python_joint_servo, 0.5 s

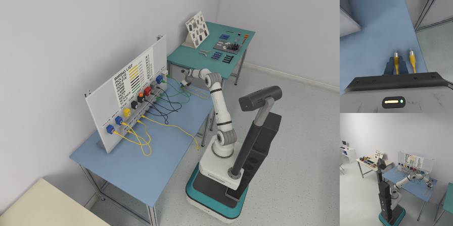R joints 43 43 79 24 36 -48, 628 -449 17, 45 -9 -89, -21 -98 0, 14. Torso joints 349. Base. Camera -20 948 1254, 34 -60 -72, -87 -49 0
arm.servo_j([0.743, 0.757, 1.387, 0.423, 0.622, -0.834])
arm.gripper.move(0.014)
torso.move(0.349)
base.move(0.000, 0.000, 0.000)

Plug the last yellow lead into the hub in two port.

arm.servo_j([0.746, 0.719, 1.382, 0.402, 0.661, -0.809])
arm.gripper.move(0.000)
